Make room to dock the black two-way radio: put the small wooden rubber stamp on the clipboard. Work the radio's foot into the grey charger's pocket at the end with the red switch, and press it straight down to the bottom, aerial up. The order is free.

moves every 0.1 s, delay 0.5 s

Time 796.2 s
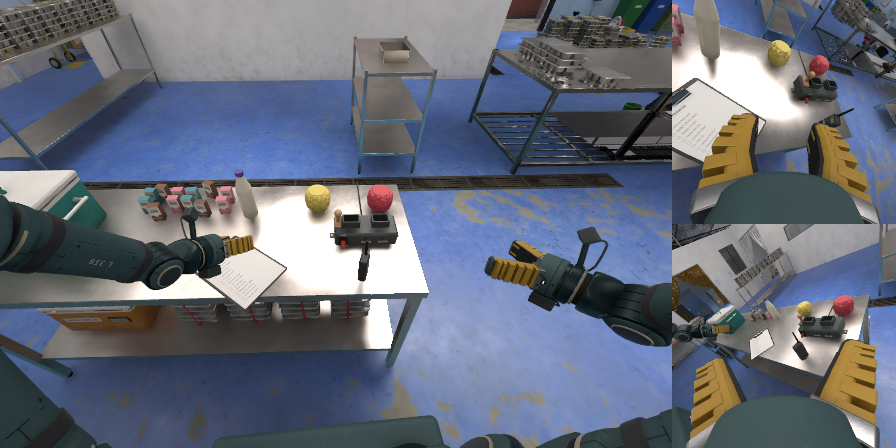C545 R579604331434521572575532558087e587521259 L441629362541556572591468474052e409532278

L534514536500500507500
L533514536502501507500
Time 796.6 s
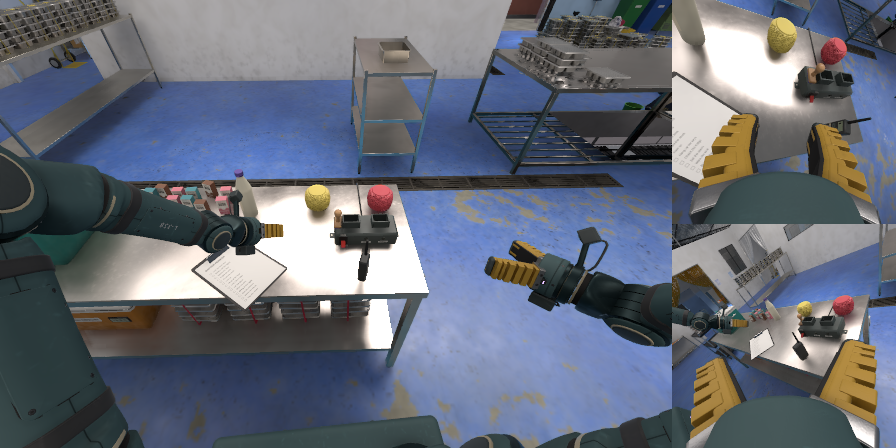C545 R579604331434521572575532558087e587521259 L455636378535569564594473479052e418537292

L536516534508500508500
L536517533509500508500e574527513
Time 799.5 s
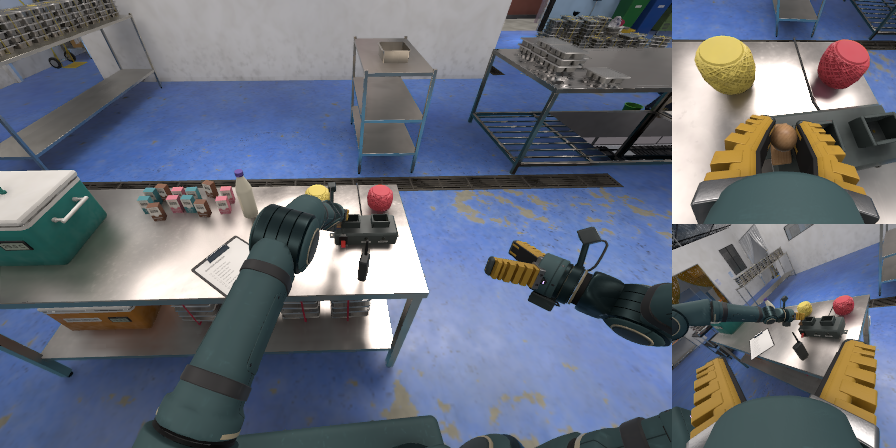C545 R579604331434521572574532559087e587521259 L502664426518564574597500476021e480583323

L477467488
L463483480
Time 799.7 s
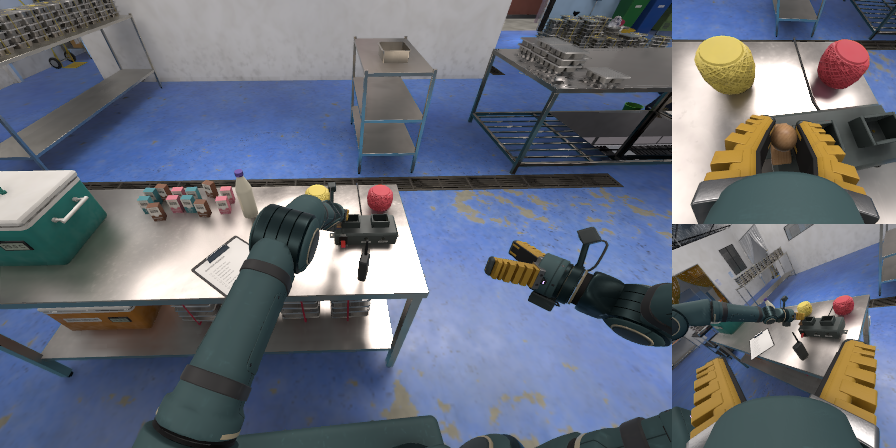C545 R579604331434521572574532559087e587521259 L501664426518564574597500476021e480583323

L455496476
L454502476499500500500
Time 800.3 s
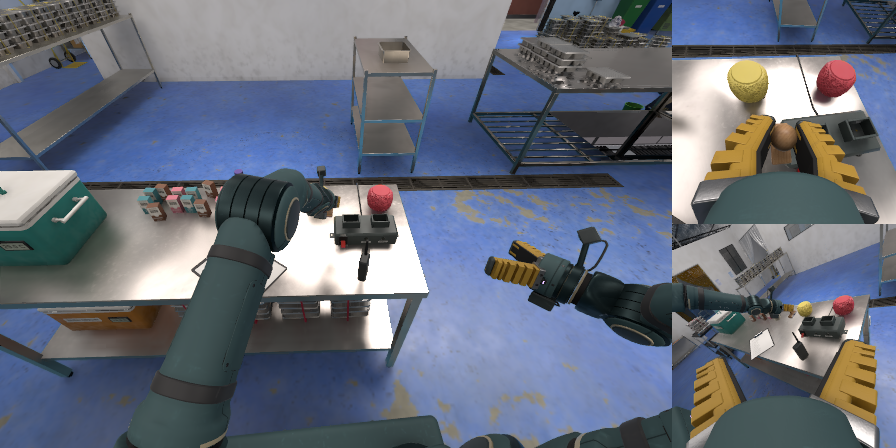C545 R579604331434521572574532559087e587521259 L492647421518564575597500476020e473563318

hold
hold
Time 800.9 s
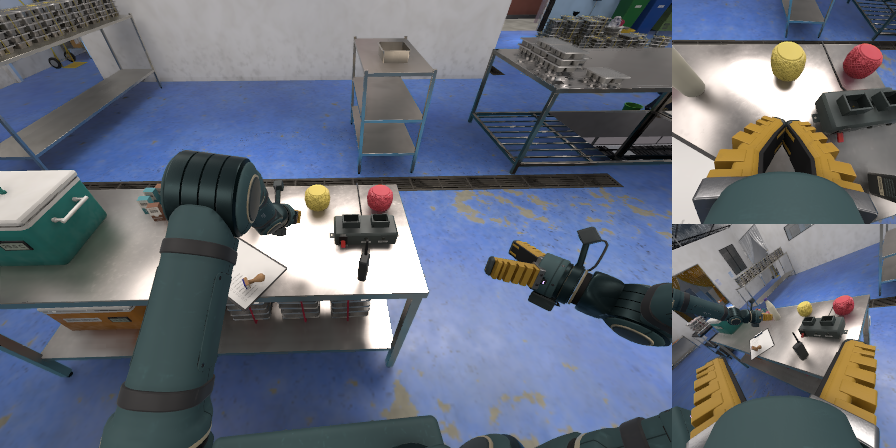C545 R579604331434521572574532559087e588521259 L465649406519564574597500476000e463554315

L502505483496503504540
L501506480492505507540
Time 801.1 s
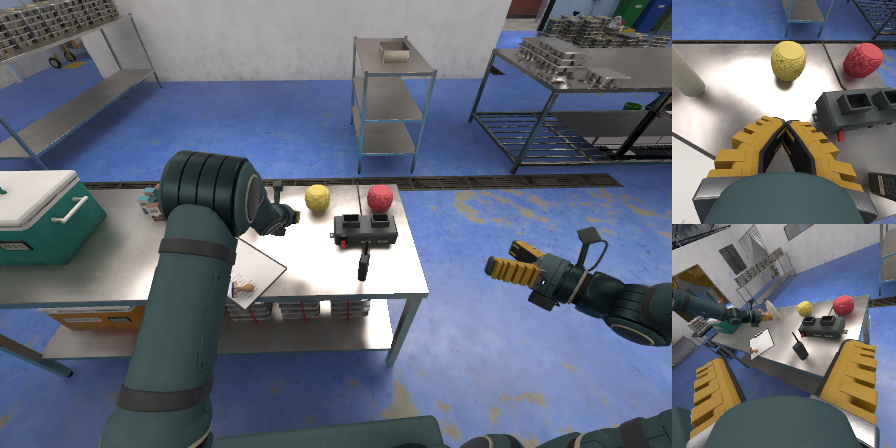C545 R579604331434521572574532559087e587521259 L465649406518565574597500476000e462554315

L500507480489506509540
L499507481488507511525
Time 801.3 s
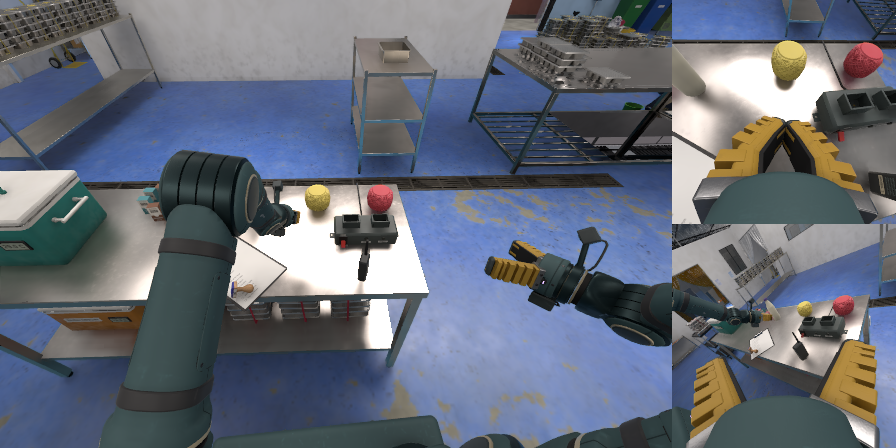C545 R579604331434521572574532559087e587521259 L465649406518565574597500476000e462554315

L500507481488508511500
L499507482488508511500
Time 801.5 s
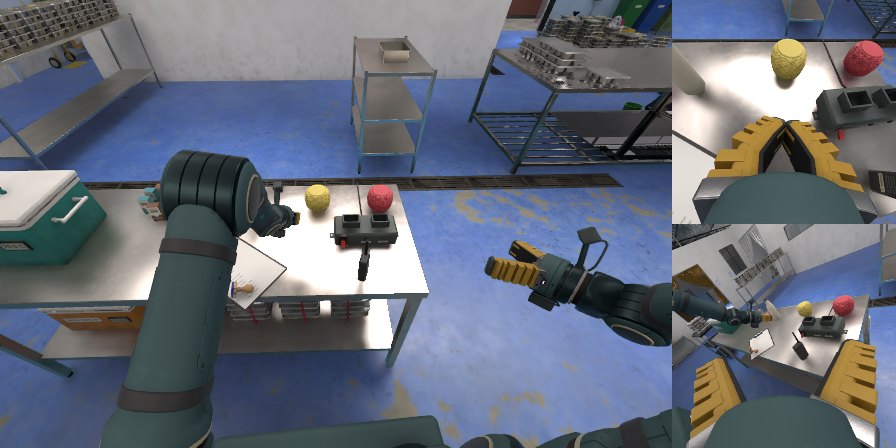C545 R579604331434521572574532559087e587521259 L465650404518566573597501475000e463553314

L497506483488507511500
L497504483489507511500
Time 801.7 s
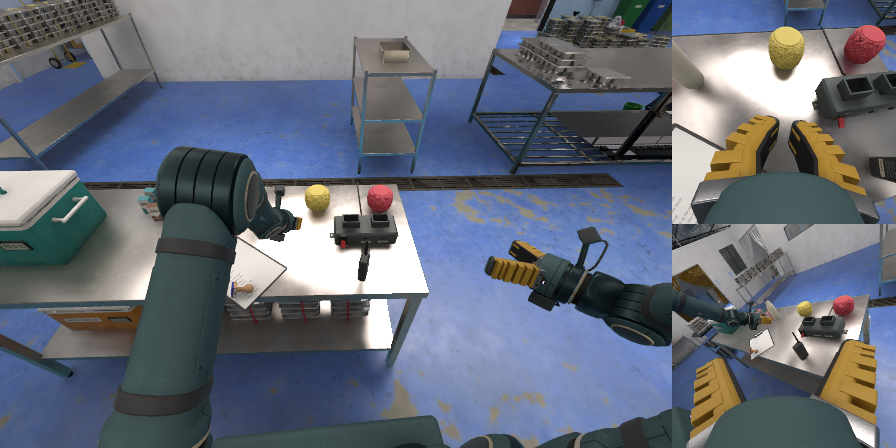C545 R579604331434521572574532559087e587521259 L465651400517570569596504472026e462551313

L498505482488508511500
L498507482487508511500
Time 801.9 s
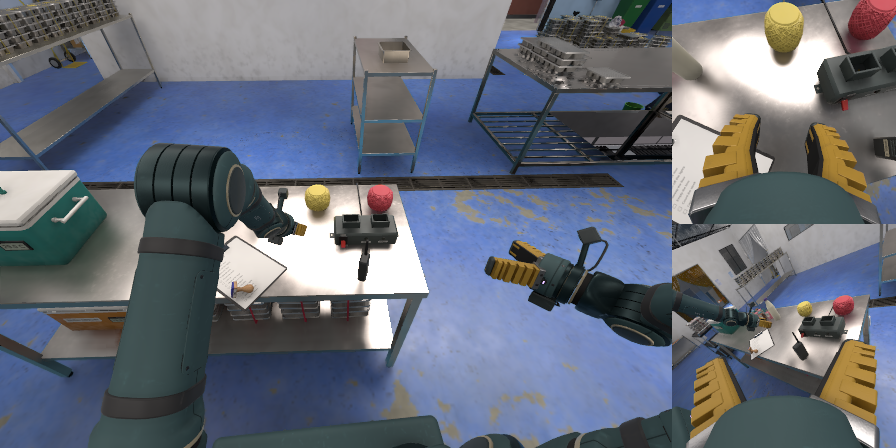C545 R579604331434521572574532559087e587521259 L465652396515577562594509466052e458549312

L495508483487508510500
L494508483488507510500
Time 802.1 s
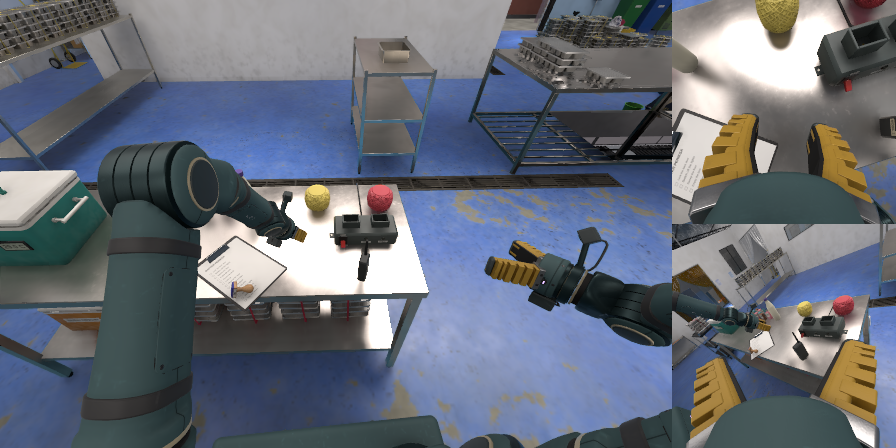C545 R579604331434521572574532559087e587521259 L465654392511584553590513459052e447549312

L494507483488507511500
L493507485488507511500
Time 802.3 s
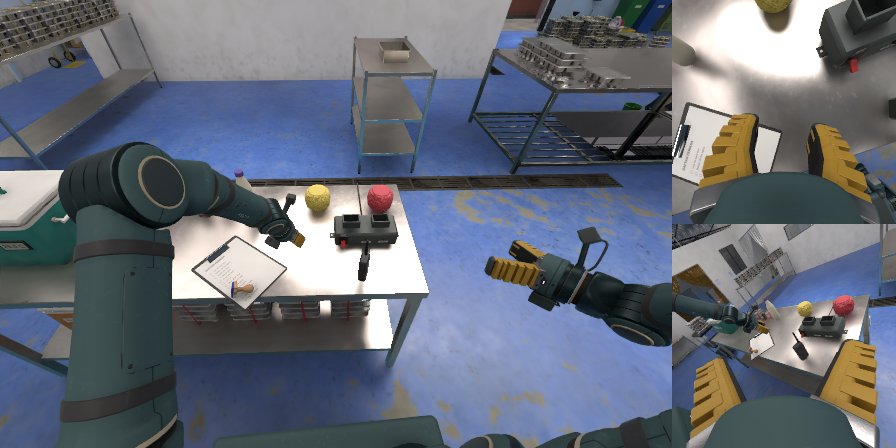C545 R579604331434521572574532559087e588521259 L464655388507588546587518454052e439550312

L490508486488508511500
L489509486488508511500
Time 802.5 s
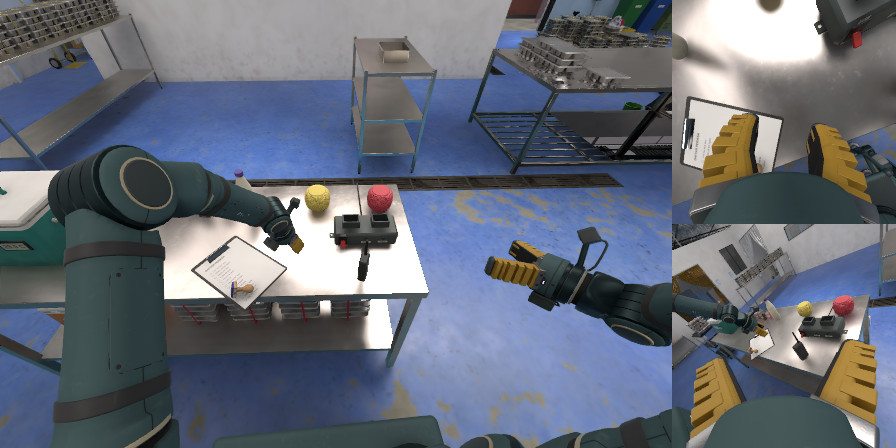C545 R579604331434521572574532559087e587521259 L464656384501593537582520447052e435552312

L488508487488507511500
L487507490488507511500
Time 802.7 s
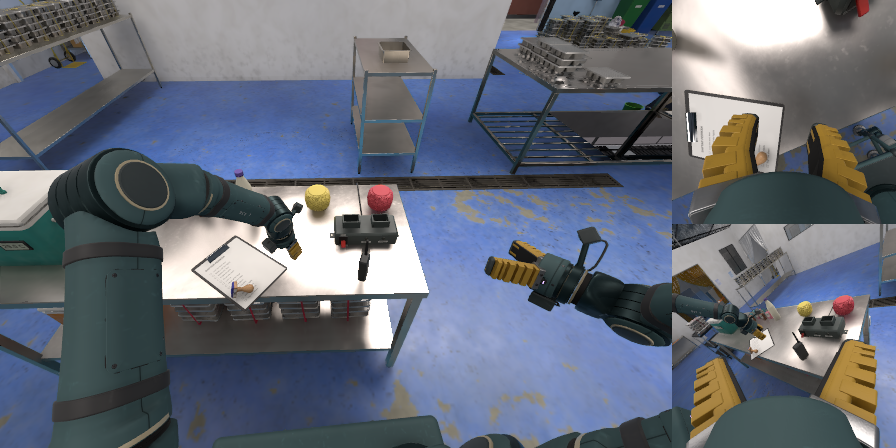C545 R579604331434521572574532559087e588521259 L462658380496596529577521440052e435553312

L485507491488508512500
L483508493488508512500
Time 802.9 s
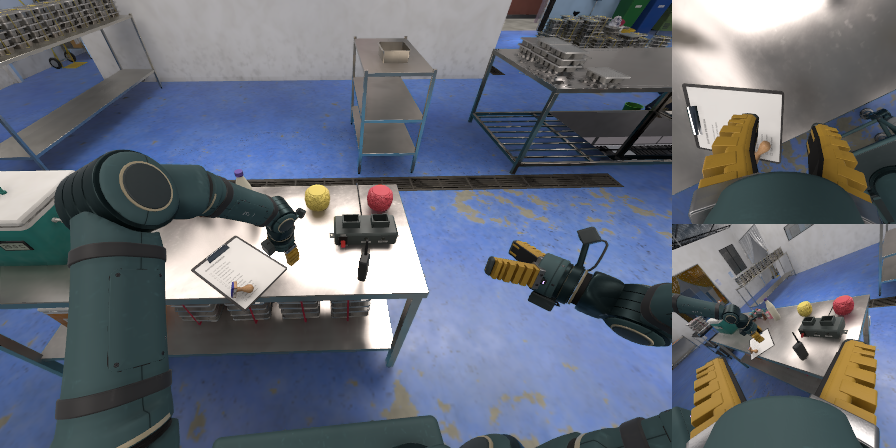C545 R579604331434521572574532559087e587521259 L461659377489597520572522434052e435554313

L483507495488507511500
L483507496488507511500
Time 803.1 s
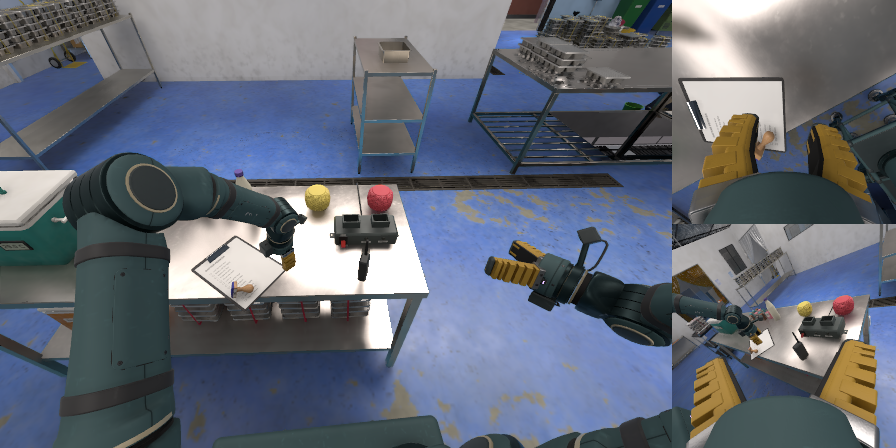C545 R579604331434521572574532559087e588521259 L458661374482598512566521428052e436556314

L484508496488507511500
L484509496488508511500
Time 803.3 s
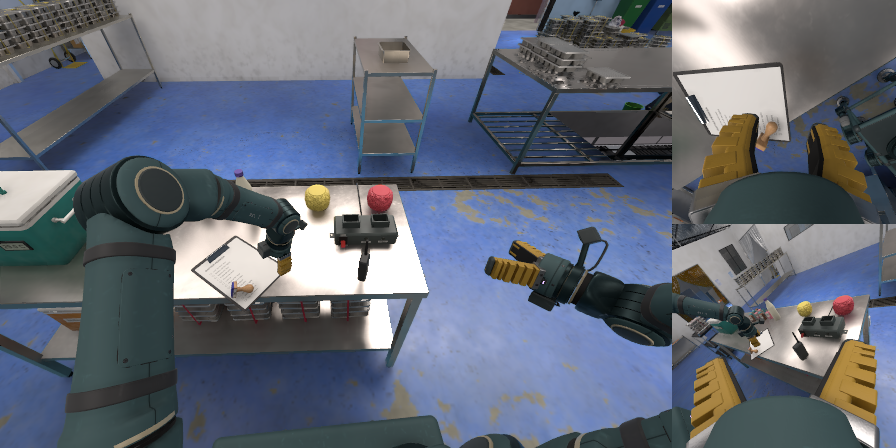C545 R579604331434521572574532559087e587521259 L455663372475597505560520423052e436558316

L485510497489508511500
L485512497489507511500
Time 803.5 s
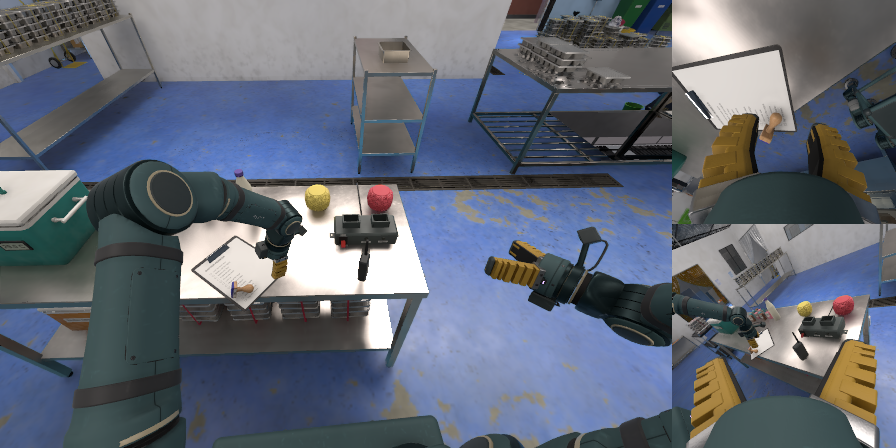C545 R579604331434521572574532559087e587521259 L452664370467594498554517417052e438560317

L485514497490506510500
L486515497493505508500
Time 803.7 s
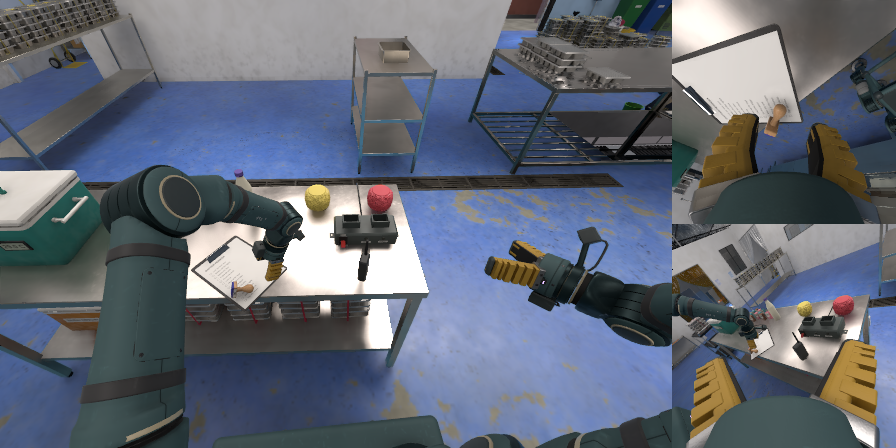C545 R579604331434521572574532559087e587521259 L448666369459591492548514413052e439563319

L489514497496503504500
L494509497498502502500
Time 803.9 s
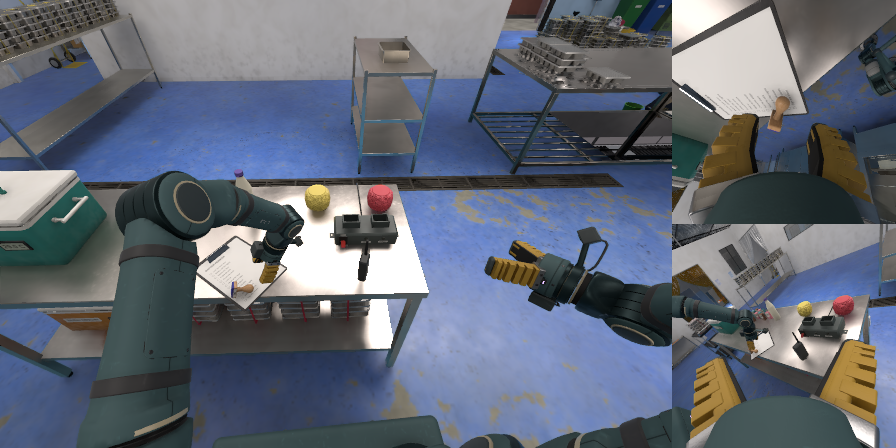C545 R579604331434521572574532559087e587521259 L445668368451586486542509410052e441567321

L498503499
L500500500500500500500
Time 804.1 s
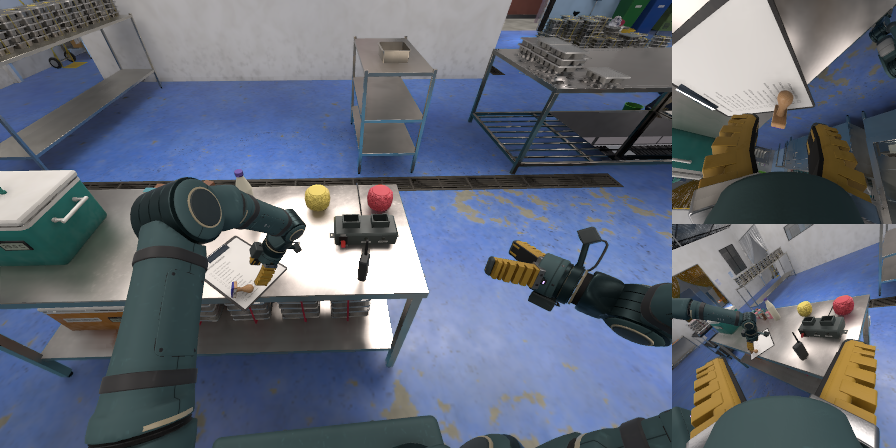C545 R579604331434521572574532559087e587521259 L441670368443580482536505407052e443571323

hold
L499502500
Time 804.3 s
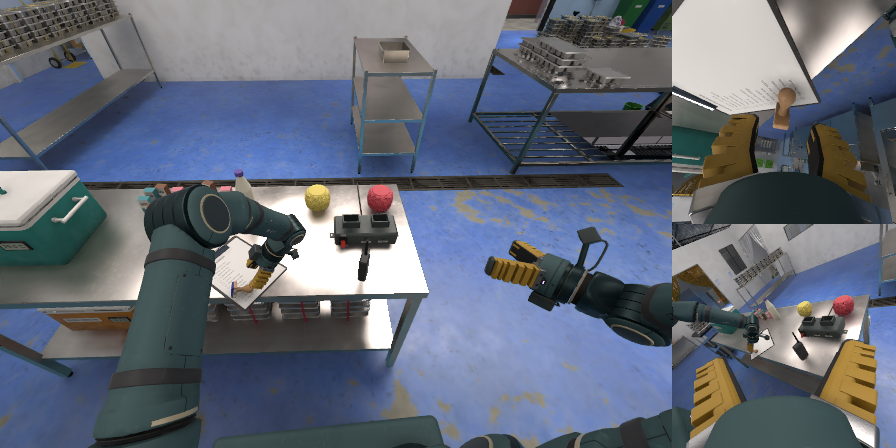C545 R579604331434521572574532558087e587521259 L438673367438576480532501405052e445575324

L495510498
L490518497
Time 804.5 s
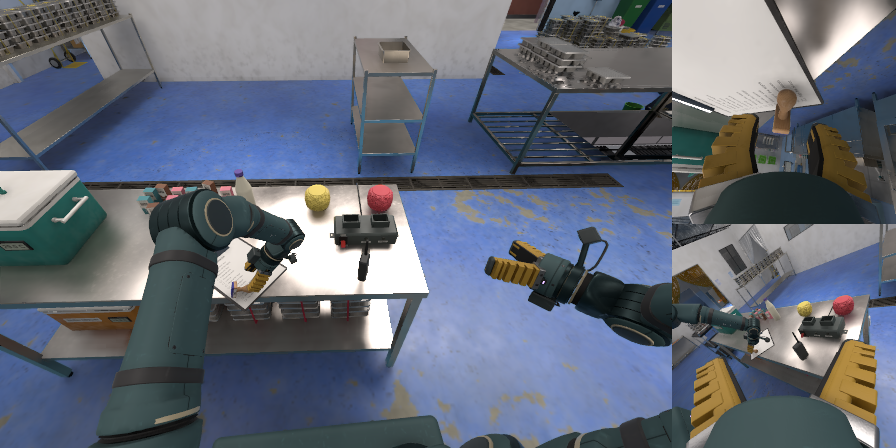C545 R579604331434521572574532559087e587521259 L437676366436574479531500405052e445577325

L488522497
L488522497500500500460
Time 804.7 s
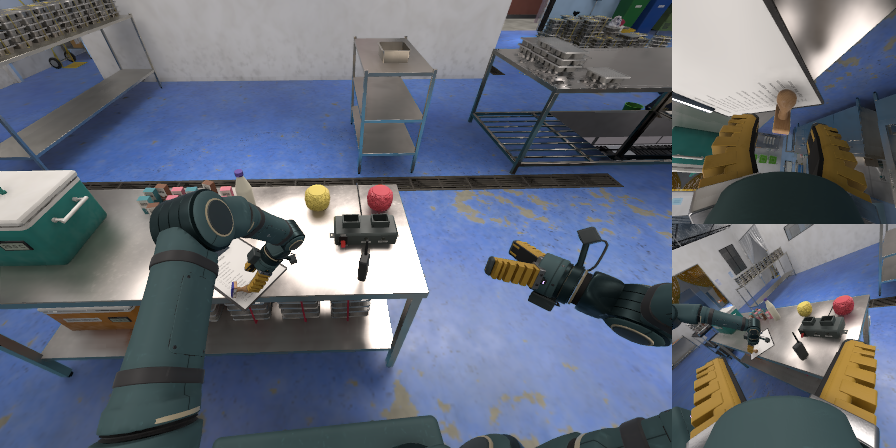C545 R579604331434521572574532559087e587521259 L436676366436574479531500405052e445577325

L490517497500500500460
L494510498500500500460
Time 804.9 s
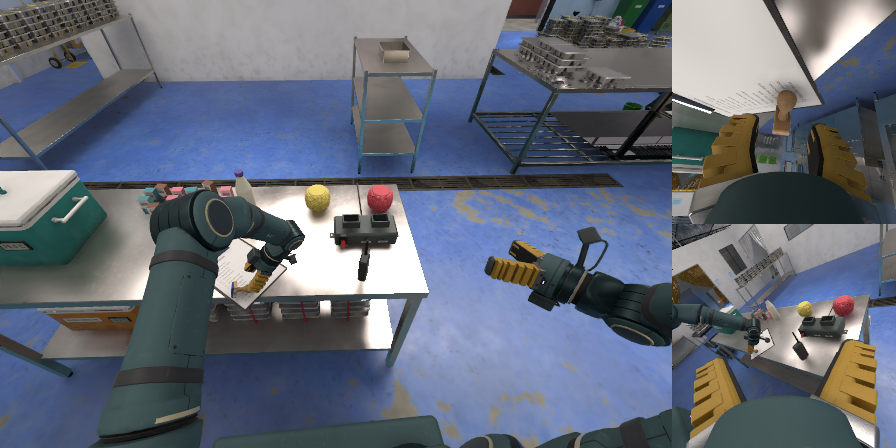C545 R579604331434521572574532559087e587521259 L436677366436574479531500405052e445577325

L498504499500500500460
L500501500500500500471
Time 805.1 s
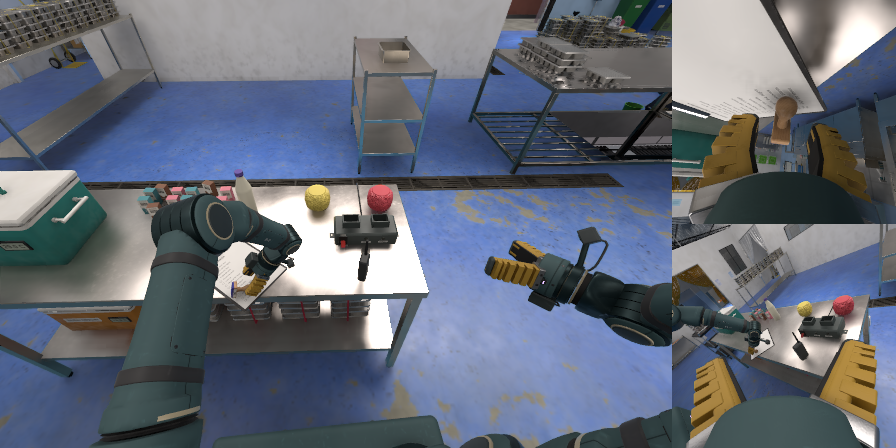C545 R579604331434521572574532559087e587521259 L434681366436574479531500405052e444580325

hold
hold
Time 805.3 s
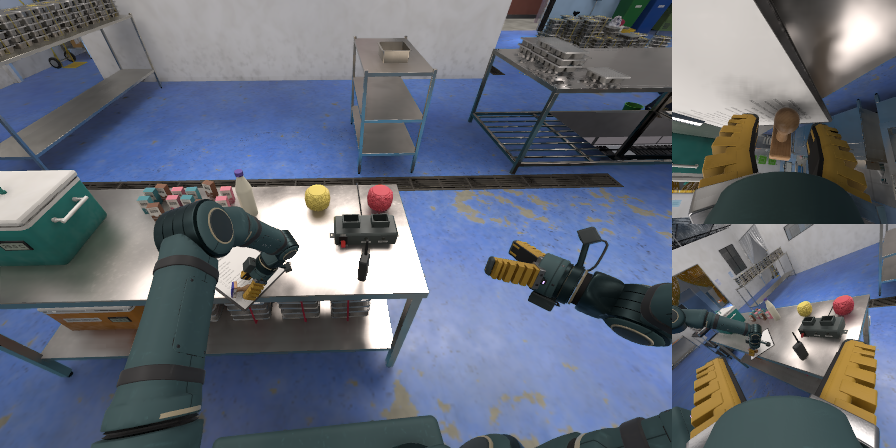C545 R579604331434521572574532559087e587521259 L431686365436574479531500405052e443583326

hold
hold
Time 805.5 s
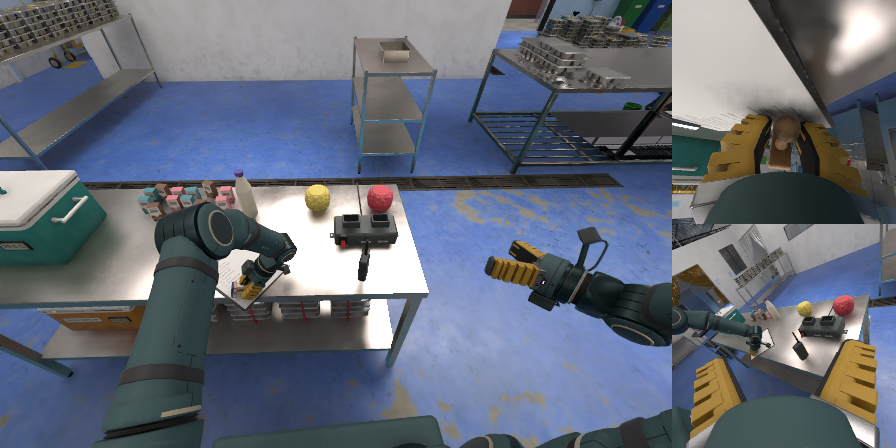C545 R579604331434521572574532559087e587521259 L430687364436574479531500405025e442585326

L500492500501499498500
L500484500503498496500
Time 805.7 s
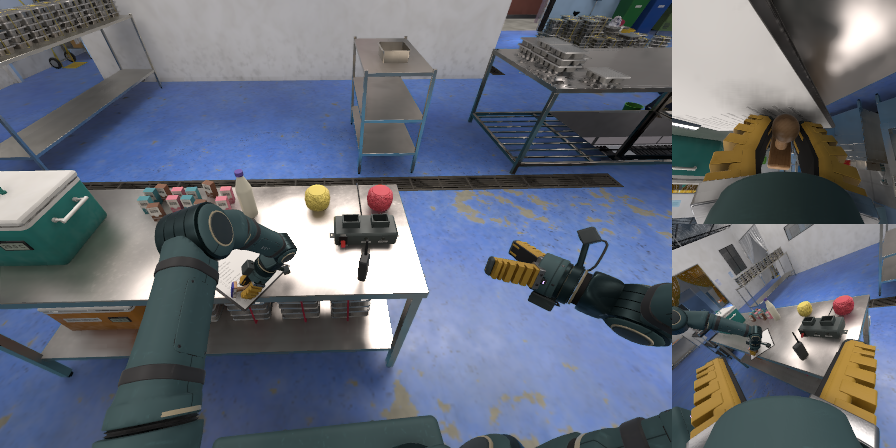C545 R579604331434521572574532559087e587521259 L430687365436574479531500405024e442585326

L499484500507497492500
L500489500510496488500e484475491
L500492501511496486500e481476489
L500492502511496486500
